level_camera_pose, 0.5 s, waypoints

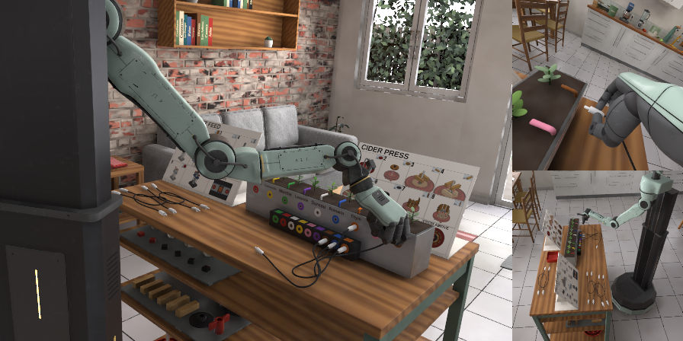R 382 512 1146, 17 97 15, 66 1 -75, 0, tips 23 42 128, 25 66 130, 8 54 76, -13 52 67. Base. Camera 1468, 2 28 96, 100 -5 0
R596628537517597515566501425000t500500500i500500500m500500500r500500500 B500500500

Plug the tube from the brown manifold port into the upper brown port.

R598633538518597515565500424001t502514493i503488494
